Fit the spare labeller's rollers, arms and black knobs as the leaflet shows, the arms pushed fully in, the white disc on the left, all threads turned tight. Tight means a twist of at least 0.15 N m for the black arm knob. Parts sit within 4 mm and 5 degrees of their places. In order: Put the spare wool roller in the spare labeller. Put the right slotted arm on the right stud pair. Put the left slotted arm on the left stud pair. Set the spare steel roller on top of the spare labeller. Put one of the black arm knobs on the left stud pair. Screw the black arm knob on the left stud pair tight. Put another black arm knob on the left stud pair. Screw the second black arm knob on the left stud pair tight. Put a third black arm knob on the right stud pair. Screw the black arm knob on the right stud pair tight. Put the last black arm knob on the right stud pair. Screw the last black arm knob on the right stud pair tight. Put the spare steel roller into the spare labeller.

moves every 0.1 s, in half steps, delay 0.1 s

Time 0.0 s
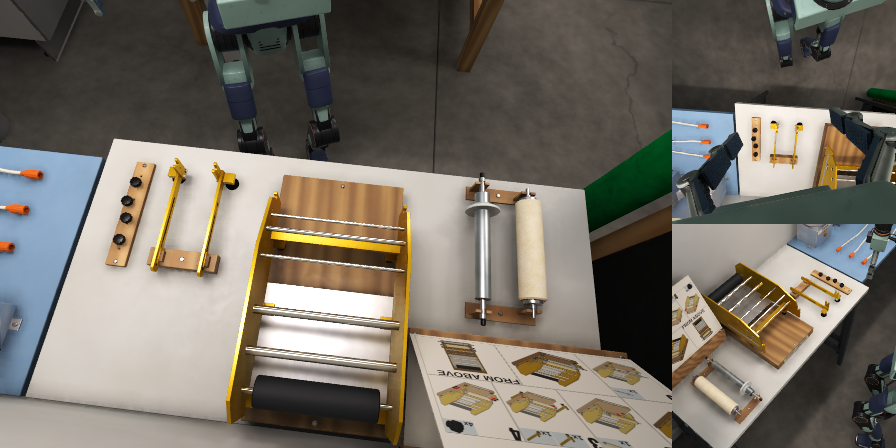C571 R427623395500600500597500522138e439546481

hold
B501501499
B503504497
B507509494
B511513492
B514517489
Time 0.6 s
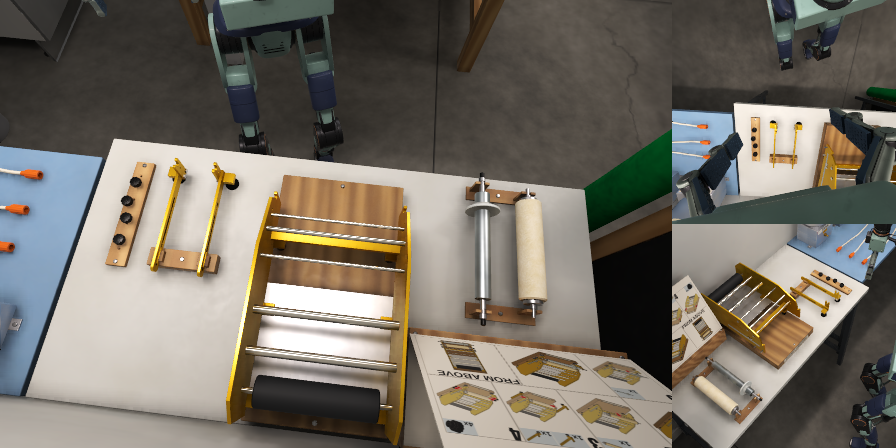C571 R430623393500600500598500521138e443546479

B517521486
B520525484
B522527482
B524529480
B526532479
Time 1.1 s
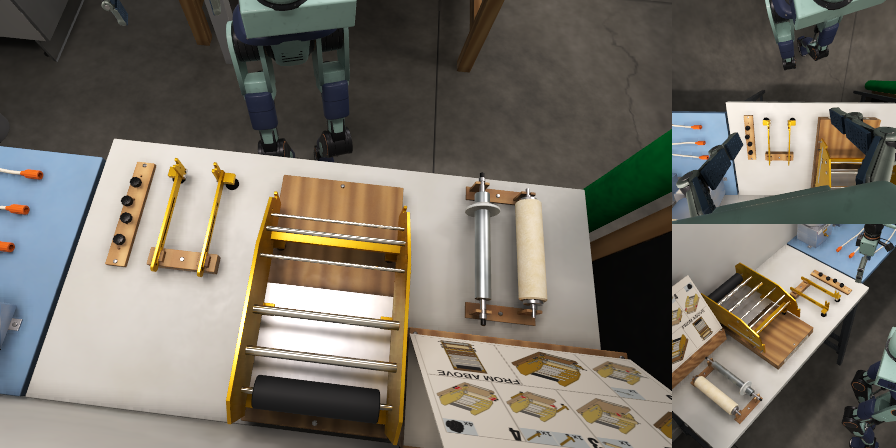C571 R440623387500600500599500515138e459546472

B529535477
B530536476
B530536476
B530536476
B531537475
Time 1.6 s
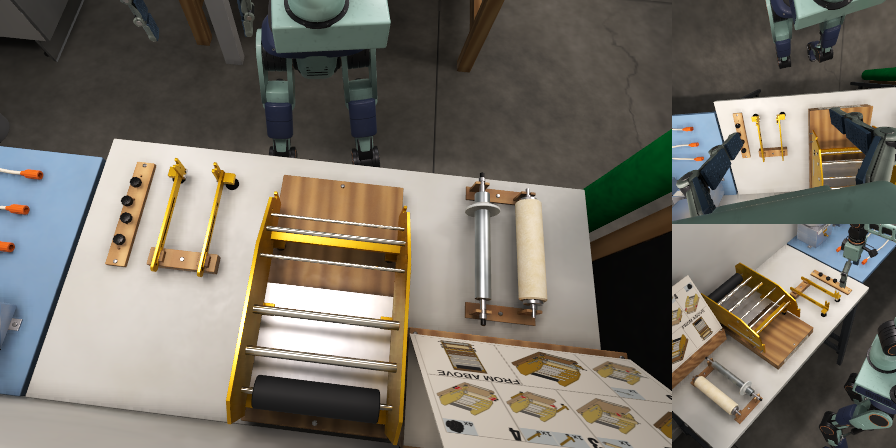C571 R455623377500600500600500506138e481546460

B530536475
B529535476
B527533478
B526532479
B524528481
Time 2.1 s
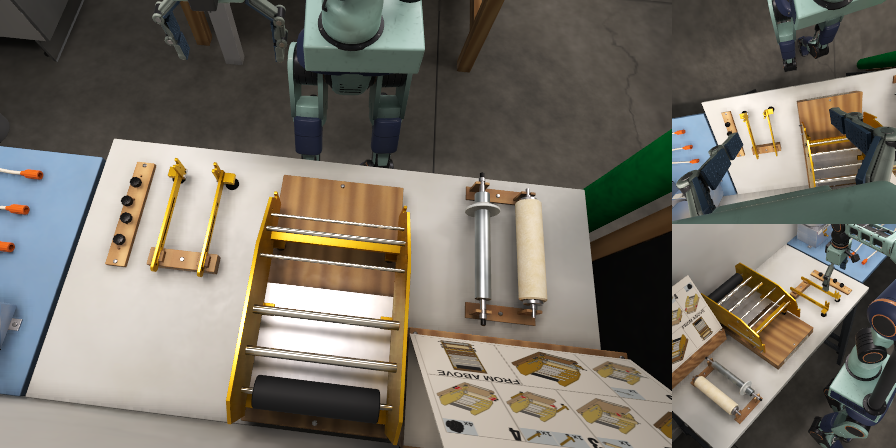C571 R468623366500600500600500497138e502546447

B522526483
B519523485
B515519487
B512516489
B509512492
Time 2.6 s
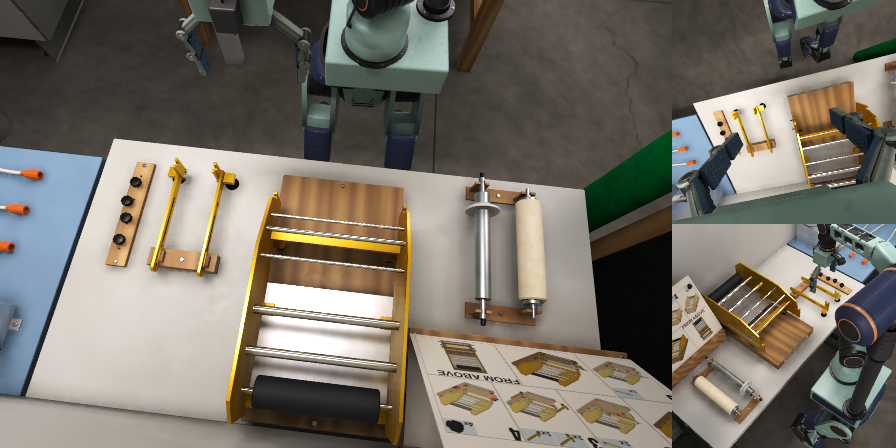C571 R475623359500600500600500491138e514546437

B506507496
hold
hold
hold
hold
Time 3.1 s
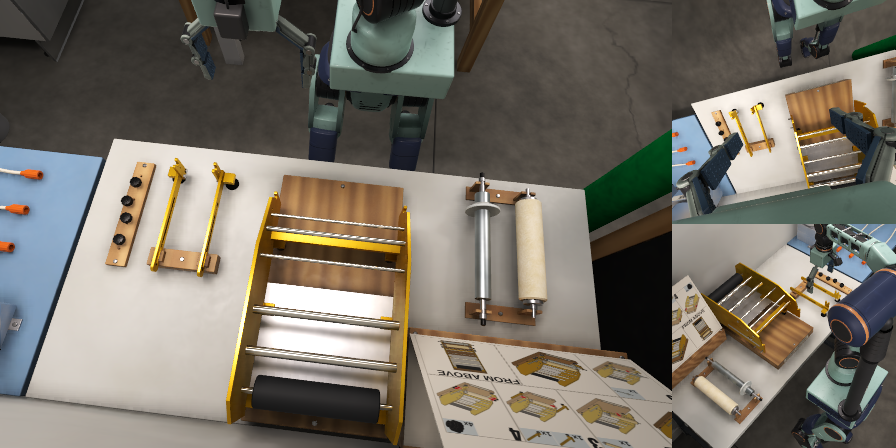C571 R476623358500600500600500490138e515546436

hold
R524510492501500498460
R551522483499500497460
R574532474498500496460
R588538471499500494460
R593540470500500493466
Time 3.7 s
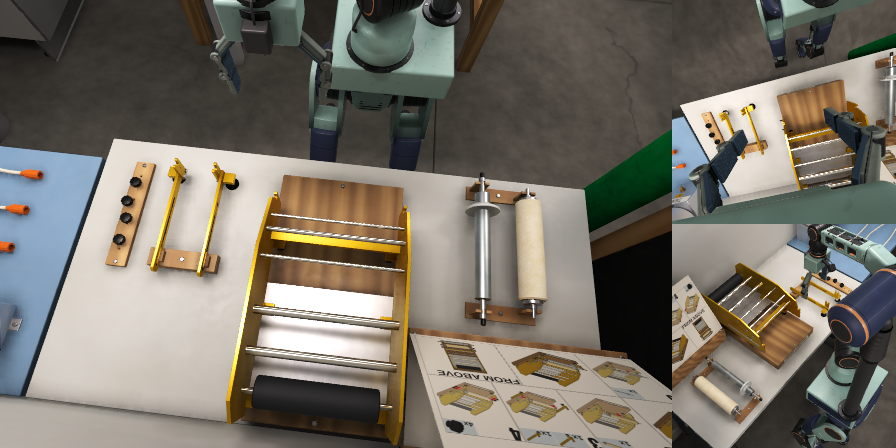C571 R488628353502600499599498490112e516546435

R597542467500500493500
R597542467499500494500
R596540469497500493500
R596540469498500492500
R594540468498500492500
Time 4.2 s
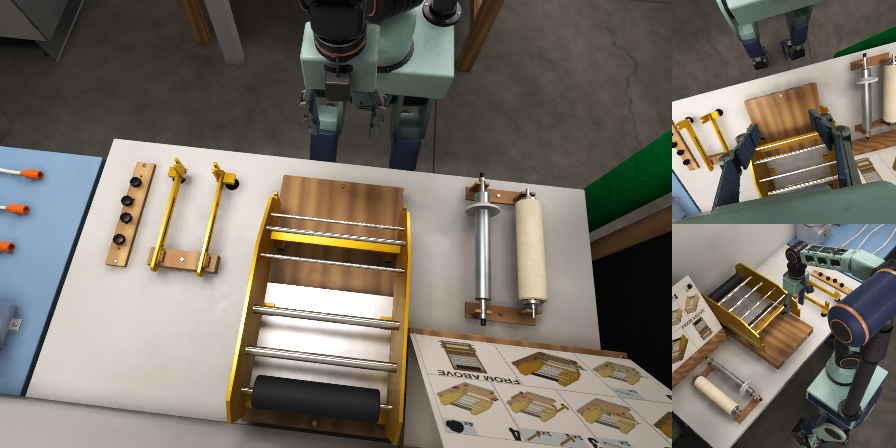C571 R515640345507600499599493490085e520544427

R595542466498500492500
R596540469
R596538469499502494500
R597540467498502492500
R594540465498500492500
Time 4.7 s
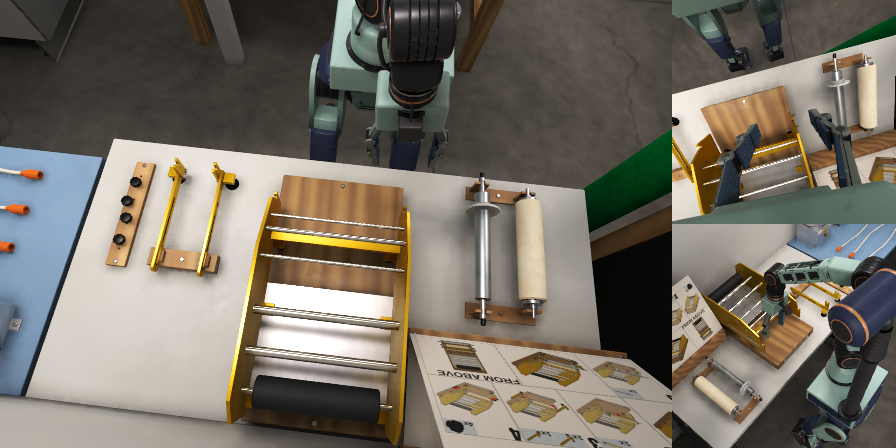C571 R539650336512599499599488490085e527543416

R595540466498500492500
R597542467498500492500
R595540466497500493500
R595538466497500493500e559516453
R597540467498500492500e563520455
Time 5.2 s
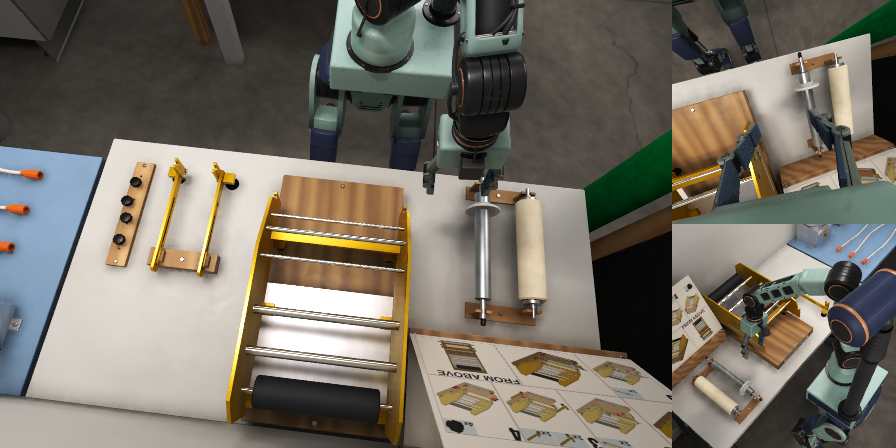C571 R568663327518598499598482489085e544546399

R597540465498500492500
R595540464497500493500
R595540466497500493500
R593538467497500493500
R582534469497500493500
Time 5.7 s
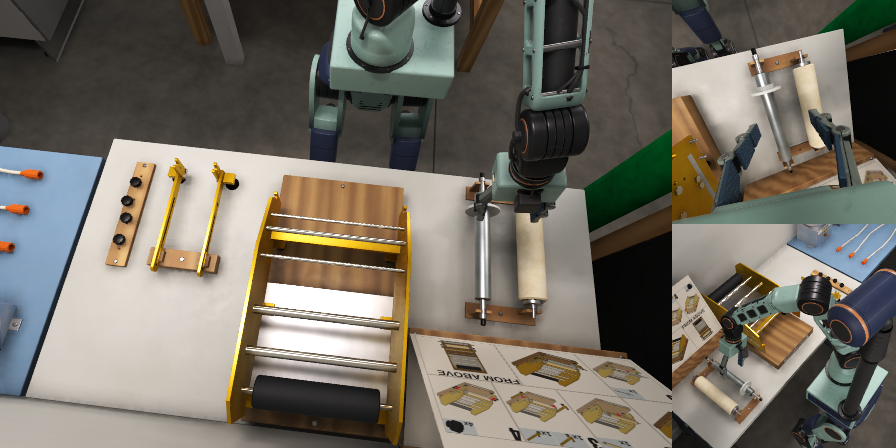C571 R594674318523597498597476489085e561554386

R566528476497500493500
R547518483
R526510489498500496500
R513504494
hold
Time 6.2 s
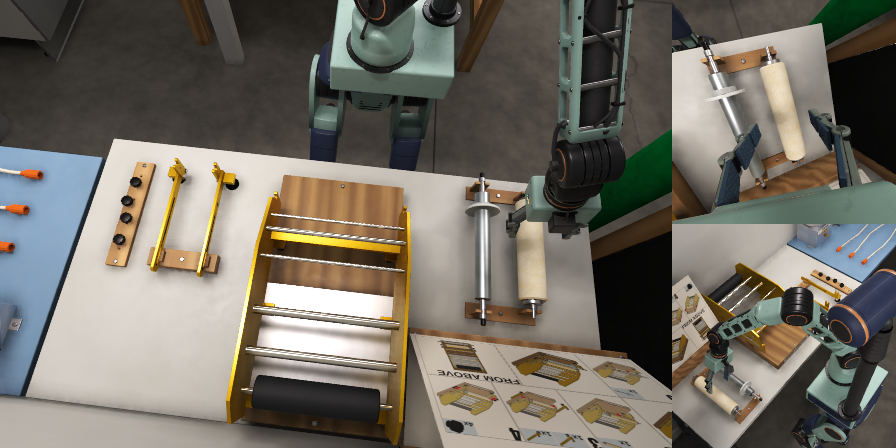C571 R607680313527596497596473490085e566559381

R498498499
hold
hold
hold
hold
R503520492
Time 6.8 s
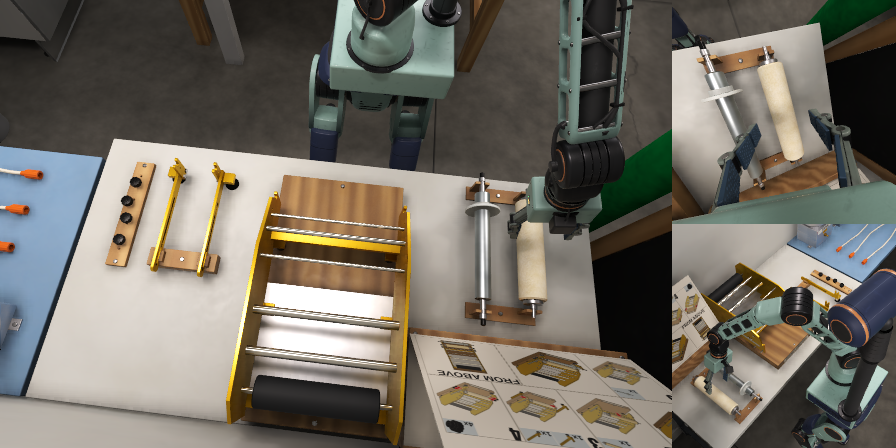C571 R608680313527596497596472490085e566559381

R505542484500500500485
R508556484e527530470
R514558490
R515556495
R513550499
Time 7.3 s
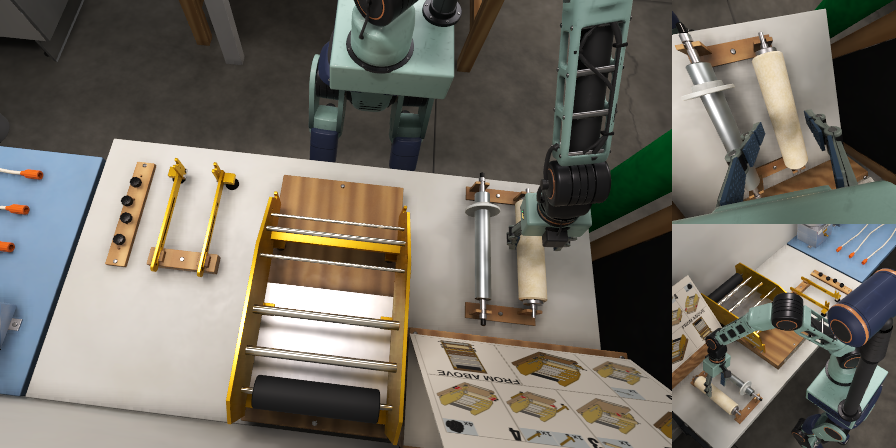C571 R610693310527596497596473490070e572566373

R510536499
R507522500
hold
R500502500
hold
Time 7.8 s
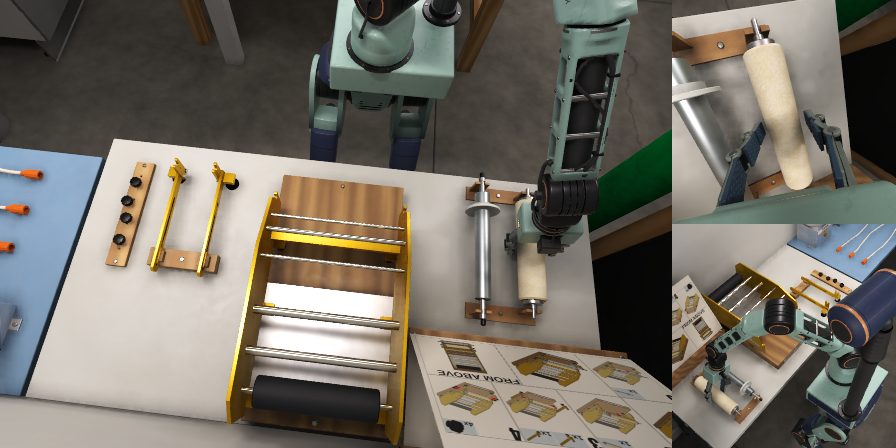C571 R612700309527596497596472490070e574569370

R500500500500500500479
hold
hold
hold
hold
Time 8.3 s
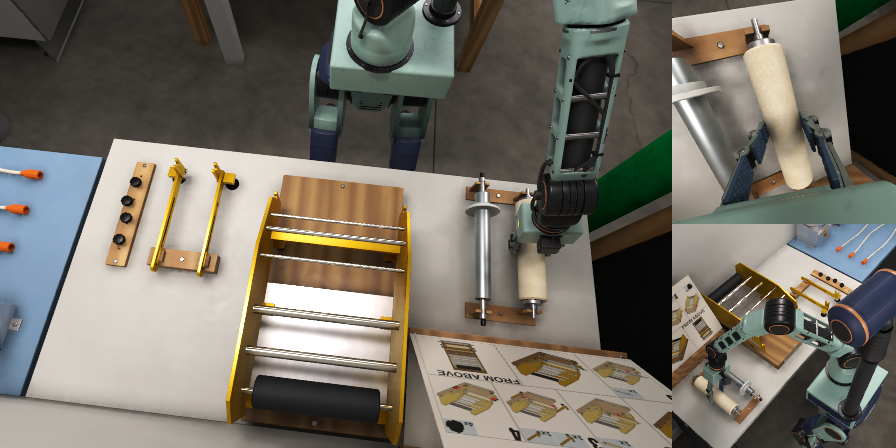C571 R612700309527596497596472490053e574569370

hold
R500500500500500500494
hold
hold
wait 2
Re512502508
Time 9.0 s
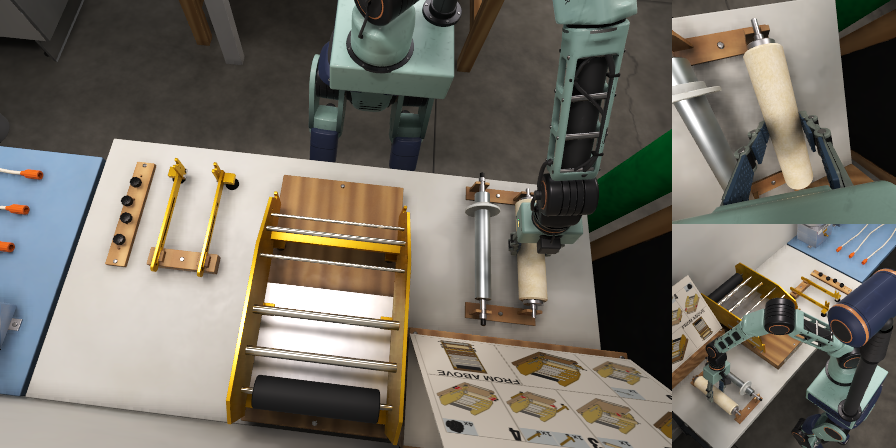C571 R612700309527596497596472490053e574569370

Re530508517
Re540512523
Re545516527
Re548518529
Re551522528
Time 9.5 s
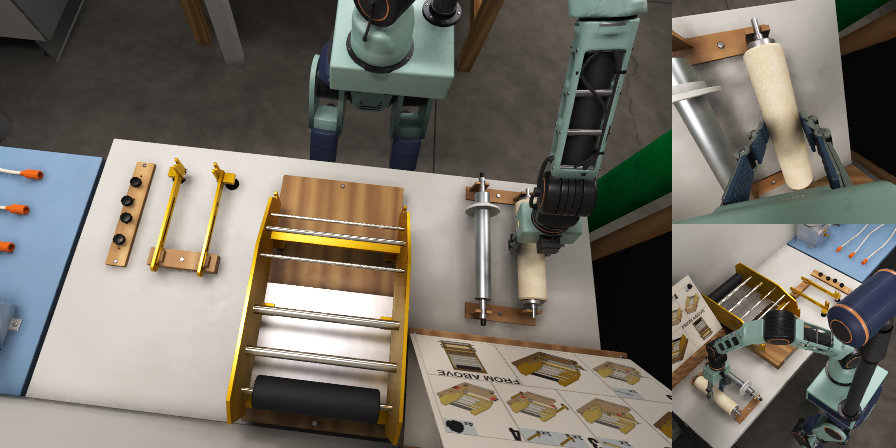C571 R612700309528596497595472489053e581571375

Re549526527
Re550532530
Re550536530
Re551540528
R500498500e553546529
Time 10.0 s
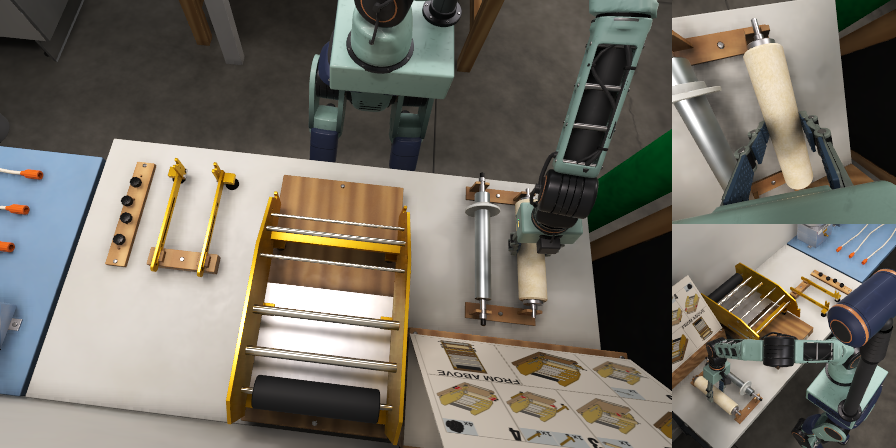C571 R612700309528596497596472490053e595579382

Re550552530
Re546556528
Re546562528
Re545568527
Re541576522
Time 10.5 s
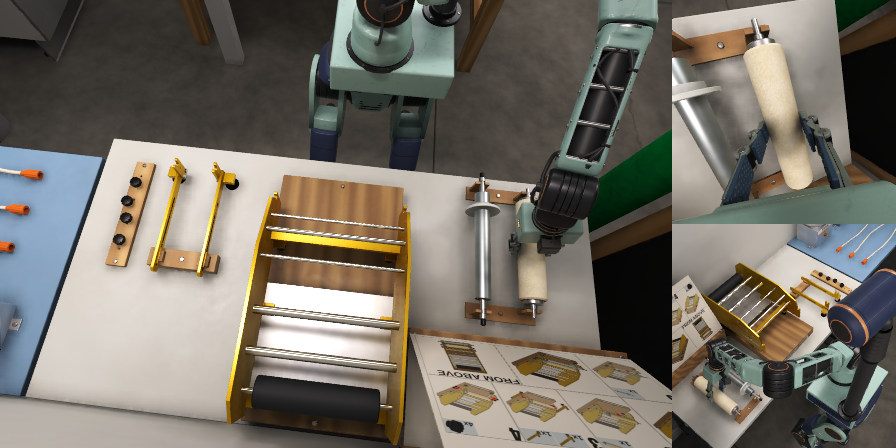C571 R612700309527596497596472490053e608594390

R501488498e529558518
R501464498e511516516
R502434501500502500500e496476517
R498408503500504500500e488454518
R491398511500510500500e485448526
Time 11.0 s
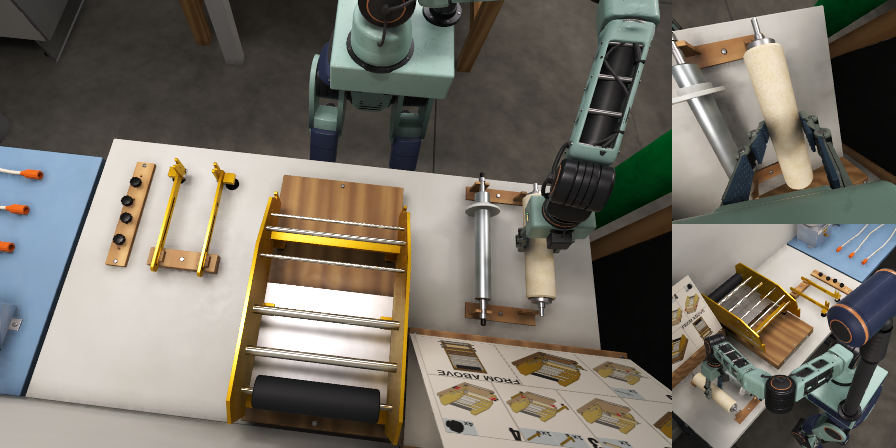C571 R612687310527596497596473488053e613600397

R480404520500526500500e487452542
R469418530500538500500e492460557
R464434537501546498500e496470562
R463444538501548498500e498480563
R461448539500548500500
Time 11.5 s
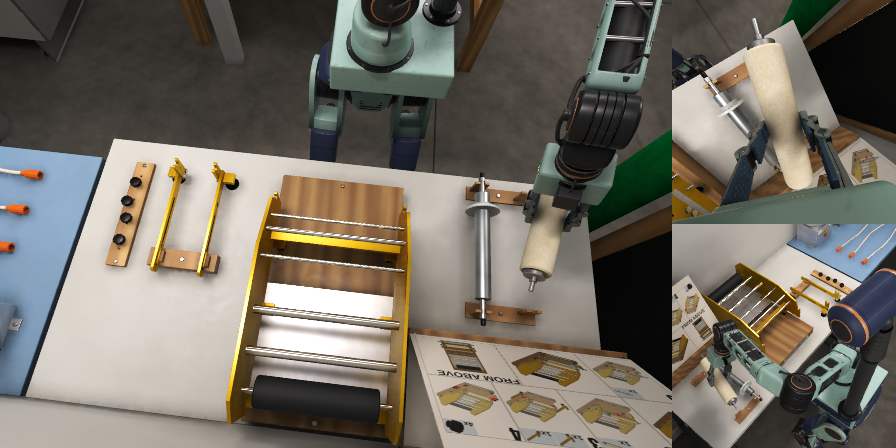C571 R605667317525596488587472459053e611591409

R461450539500548500500
R456452536502548501500
R445456534502548501500e502508542
R426466531502548501500e505512529
R411478524500546500500e502506511
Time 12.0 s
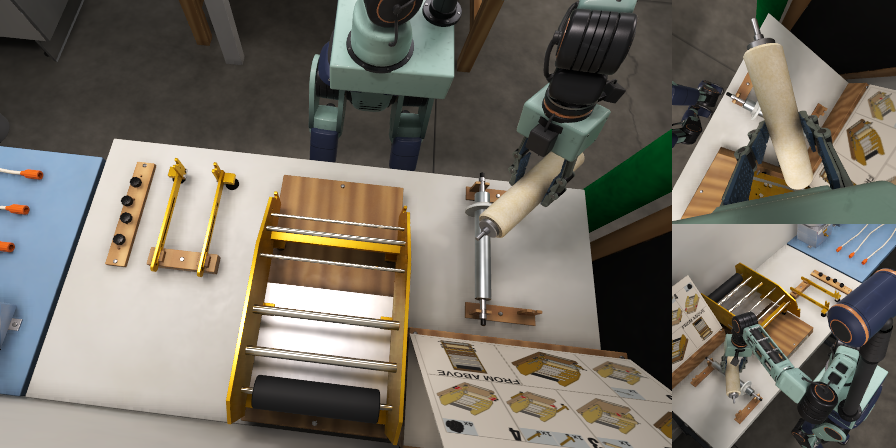C571 R590654328516596477556472422053e611590426

R397488517500540500500e500500493
R391498511502534501500e500496474
R389506507502532501500e499494461
R387508506501530503500e497490453
R390506505501530503500e493488448
